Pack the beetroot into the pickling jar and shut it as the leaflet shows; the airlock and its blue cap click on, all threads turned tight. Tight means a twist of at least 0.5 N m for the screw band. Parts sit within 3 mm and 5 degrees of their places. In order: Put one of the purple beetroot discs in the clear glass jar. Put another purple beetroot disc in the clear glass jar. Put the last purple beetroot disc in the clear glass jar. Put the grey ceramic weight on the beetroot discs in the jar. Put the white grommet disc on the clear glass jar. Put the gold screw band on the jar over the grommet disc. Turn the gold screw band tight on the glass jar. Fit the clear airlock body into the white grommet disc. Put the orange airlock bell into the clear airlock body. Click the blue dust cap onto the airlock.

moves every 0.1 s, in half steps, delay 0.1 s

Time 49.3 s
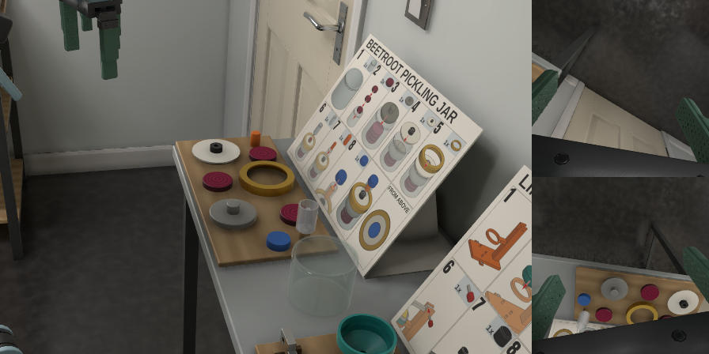C531 R444592476499600500439499579110e417555407 L426618572500600500439500579110e370576623

hold
B500499499
B501497498
B501493496
B502489493
B502486491
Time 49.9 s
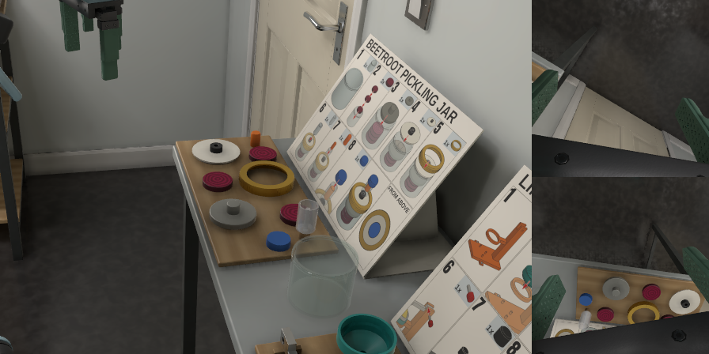C531 R445592475499600500439499579110e417555405 L428618571500600500440500580110e372576622

B503483489
B503480488
B504477486
B504474484
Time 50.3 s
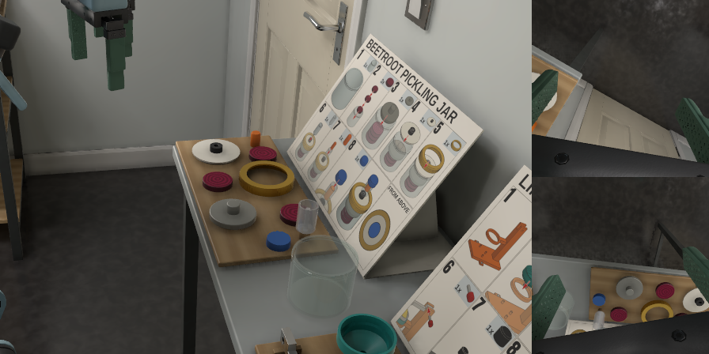C531 R449592466499600500442499581110e419555398 L435618563500600500442500582110e381576616

B504472482
B504470480
B505467479
B505466478
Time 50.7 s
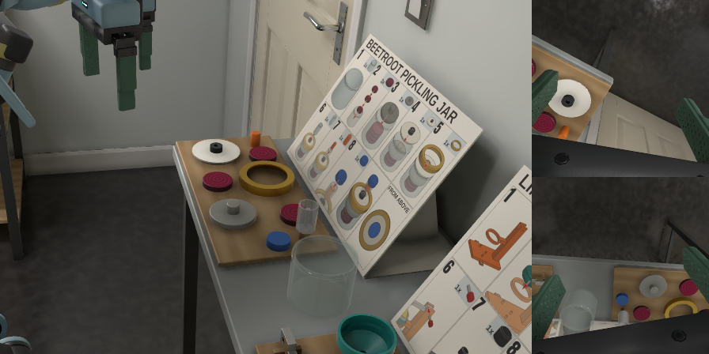C531 R456592452499600500446499584110e422555385 L447618549500600500447500585110e396576605

B505464478
B506463477
B506462476
B506462475
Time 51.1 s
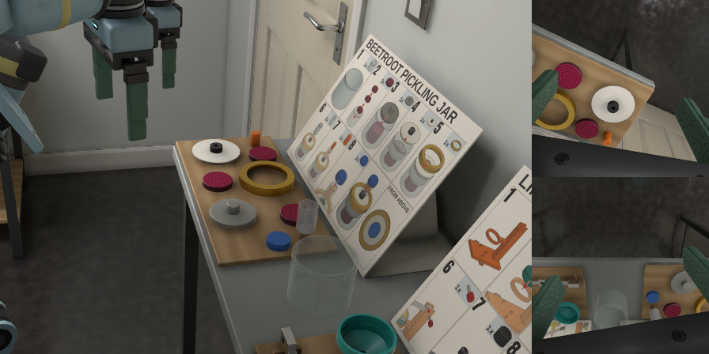C531 R463592433499600500452499588110e425555369 L461618530500600500453500588110e414576590

B505462476
B505462476
B506462476
B506462476
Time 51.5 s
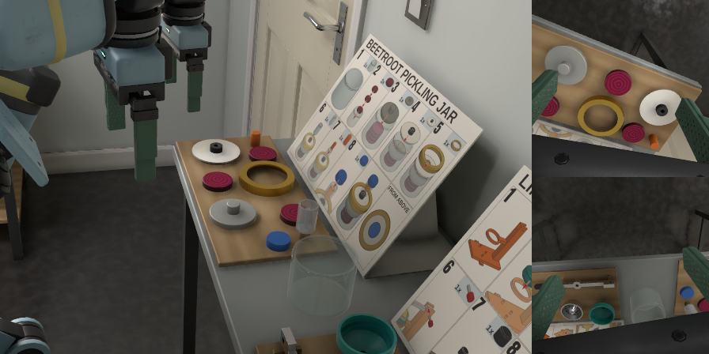C531 R469592412499600500459499591110e426555351 L475618509500600500460500591110e432576572

B505463477
B505465478
B505467479
B505468480
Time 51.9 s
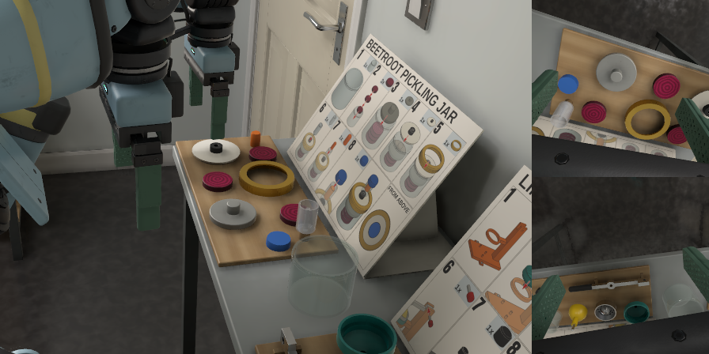C531 R474592391499600501466499594110e427555333 L486618488500600500466500594110e448576554

B505470481
B504473483
B504476484
B503479486
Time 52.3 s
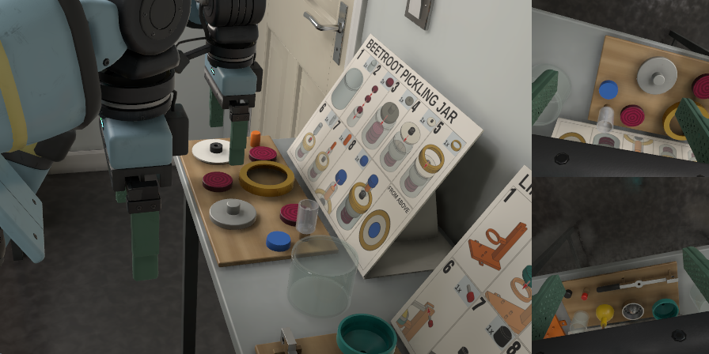C531 R477592374499600501471499596110e426555319 L495619470500600500472500596110e460576538

B503481488
B503484490
B502487492
B501491494
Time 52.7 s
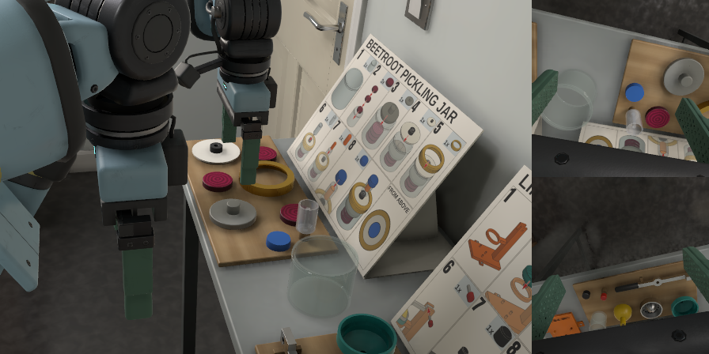C531 R478592363499600501475499597110e425555310 L499618458500600500476500597110e468576528

B501495497
hold
hold
hold
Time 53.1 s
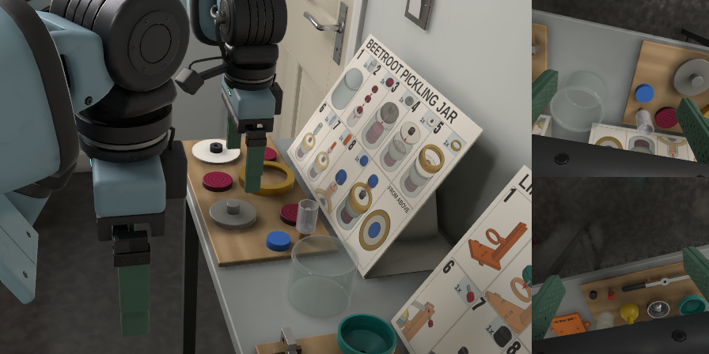C531 R478592360499600501476499597110e425555307 L501618455500600500477500597110e470576524

hold
hold
hold
hold
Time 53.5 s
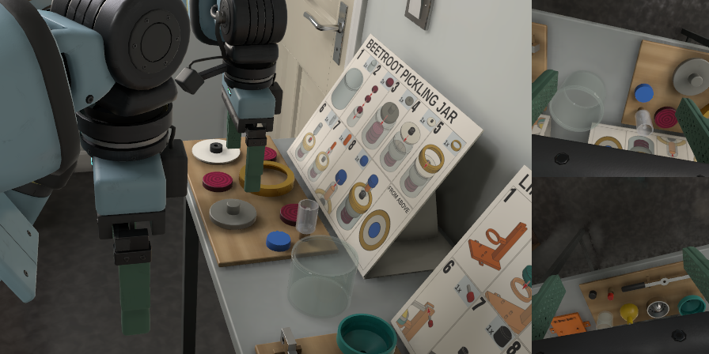C531 R478592360499600501476499597110e425555308 L501618455500600500477500597110e470576525

R503508515510504501500 L502504518500496500462
R508516531522508500500 L504508536500492500500
R514522548534510502500 L506510549500490500500
R519522559544514502500e520540473 L507512555500490500500
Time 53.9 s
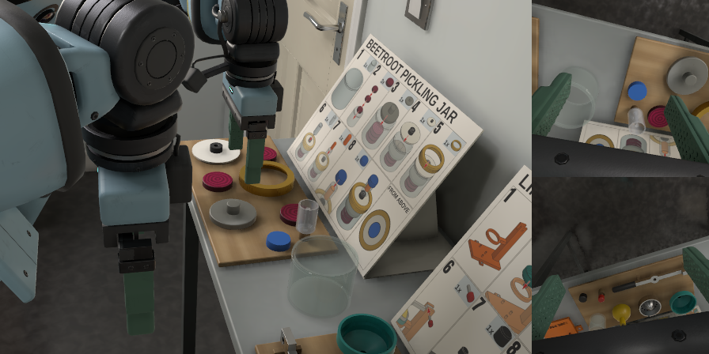C531 R479594365499599511480489597110e426556306 L501620460500600500473500596080e469576528

R524520566552516502500e521548470 L508512557500488500500
R527514568554518503500e524556468 L507512558500488500500
R531506566554516503500e529562467 L507512558500488500500
R534498566556516502500e529564472 L508512557501488502500
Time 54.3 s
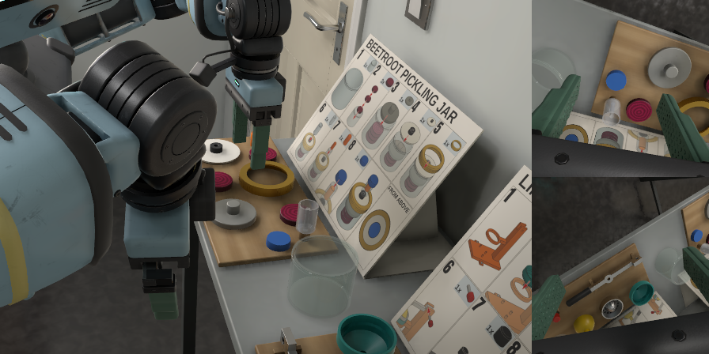C531 R485598379501588548492452587110e431566300 L503622472500600500465500593072e465579537

R537494564556516502500e531566475 L508512557501488502500
R539488560555514505500e536568479 L507512558500488500500
R541484559557512506500e538564485 L507512558500488500500
R543480558557512506500 L507512558500488500500
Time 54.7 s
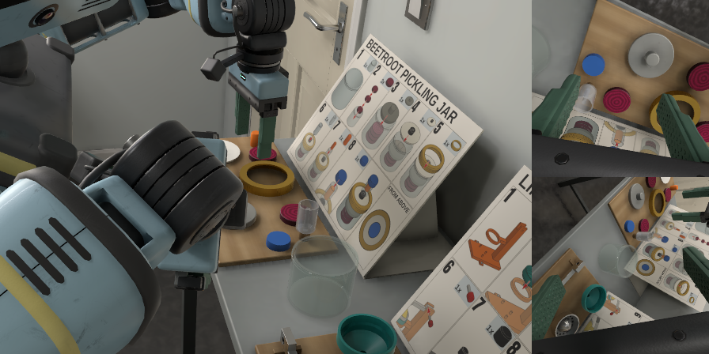C531 R494596392506561579503421561110e439580294 L504625485500600500456500590072e460582546

R544476557557512506500 L507512558502488499500
R544476557555510507500 L507512555502488499500
R543474558555510507500 L508512557500488500500
R541474559556508509500 L507512558500488500500
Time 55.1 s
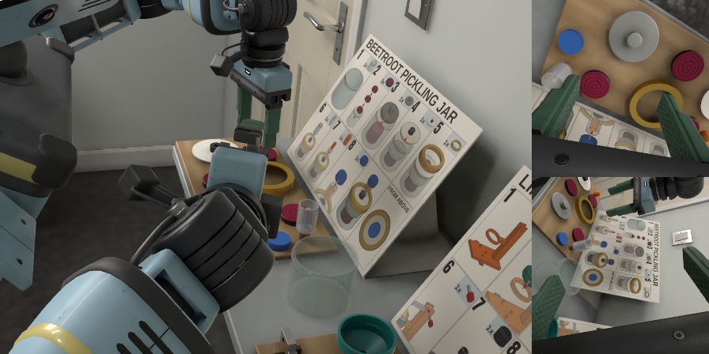C531 R503592405511524597511403522110e449596293 L506627497500600500448500585072e455584553

R540472562556508509500 L507512558500488500500e476504522
R539472563557508511500 L508512557500488500500
R531474566556508513500 L508512557500488500500
R527478568554508517500 L507512558501488502500
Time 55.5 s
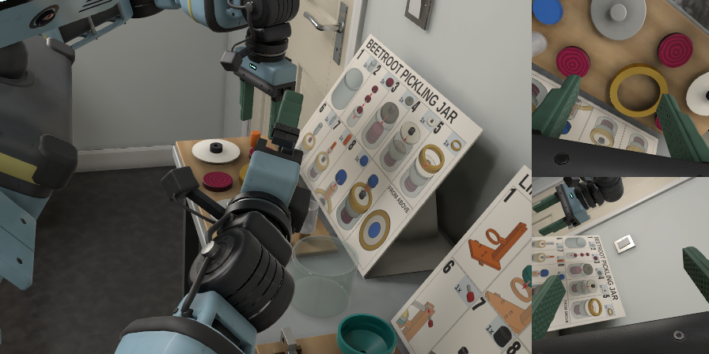C531 R512586419516483597519404480110e466619300 L508630510500600500440500580072e449586558

R523480569552508518500 L507512558500488500500
R519486566552508521500 L507512558500488500500
R513494563551510527500 L507512558500488500500
R510504560547512532500e532594620 L507512558500488500500
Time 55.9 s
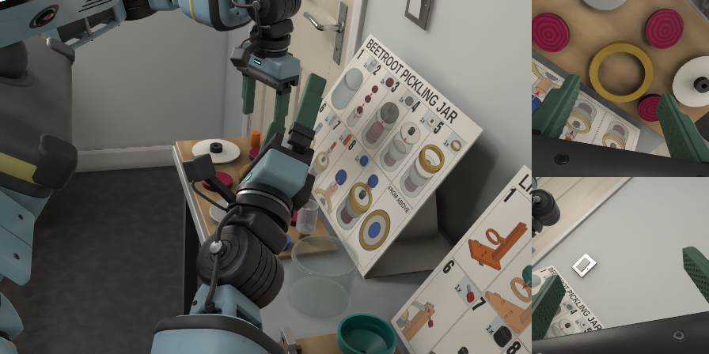C531 R517583435527450582531423443110e482640319 L509633523500600500433500574072e445589562

R507514555542514535500e513594623 L505512556502488499500
R507528548536514541500e493590621 L505512556502490499500
R506546539532514546500e474586615 L507514555500488500500
R505562530528516546500 L507518555500486500500
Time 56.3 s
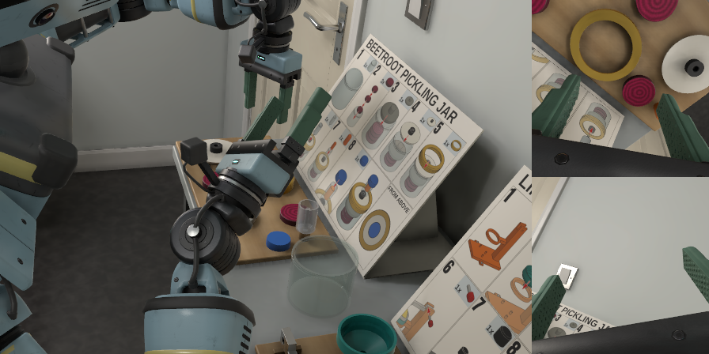C531 R518587447551439561541455421110e485660345 L511635535500600500427500568072e441591565

R504578521522518548500 L506524553500486500500
R504590514517518551500 L506530549500488500500
R499602506510516553500 L506538542502490499500
R494610499506516549500 L506544534502494499500
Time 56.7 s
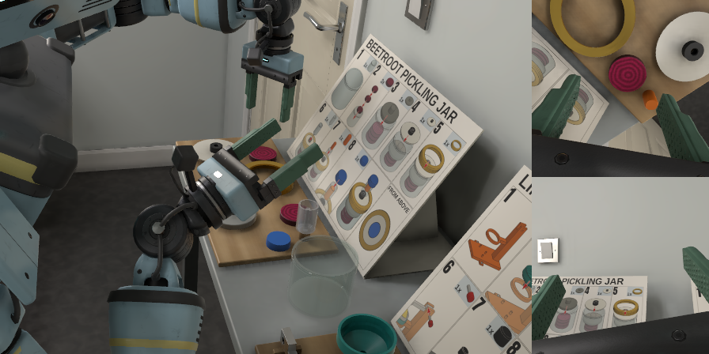C531 R519605451578456544541483411110e473677365 L512641547500600499420500561072e439594567

R490612492502516547500 L503550527e496514505
R488612489499514543500 L502554518500498500500e493514504
R482610483496514541500 L499548510
R477608479495512539500 L501538504
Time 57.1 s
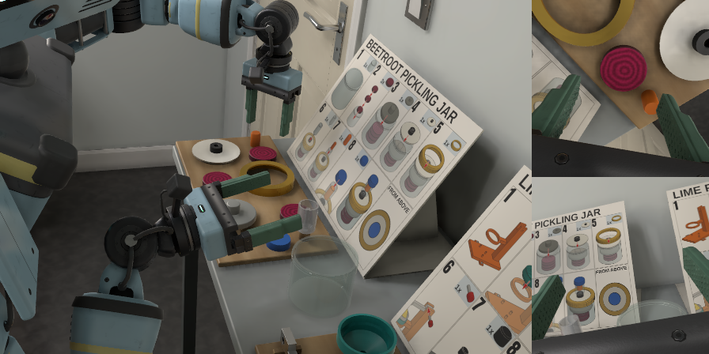C531 R516630449593485534534497406110e456685371 L513653552500600500419500558072e438598568

R473600477495512537500 L500522500
R472594475493512533500
R477574479493508526500
R483552485495506518500
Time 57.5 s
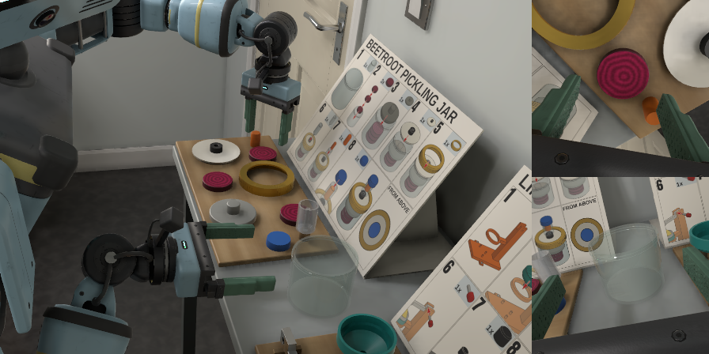C531 R510651444596511526526500404110e441689369 L513657552500600500419500558072e437600569

R490526492497504509500
R496508498
hold
hold
L500510500
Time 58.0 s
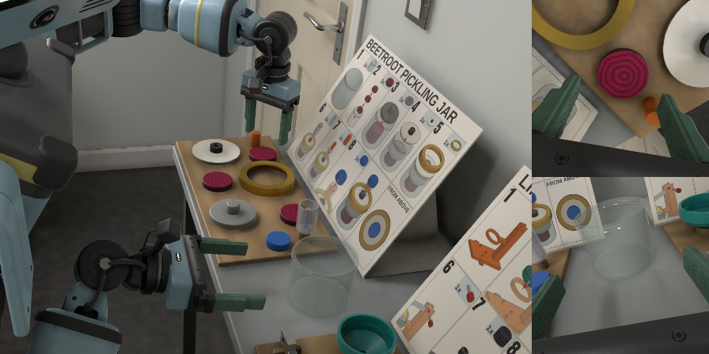C531 R508656443596517524524500403110e436689368 L513657552500600500419500559072e437600569

L498524501
L497538502
L496542501
L496536501
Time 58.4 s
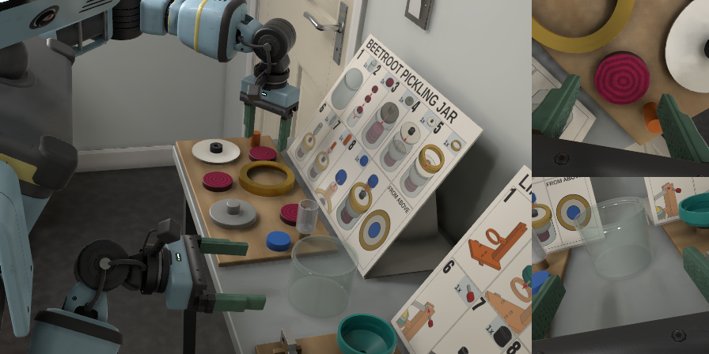C531 R508656443596517524524500403110e437689368 L513661552500600500419500558072e437602569

L498528501
L500516500
L500508500
L500504500
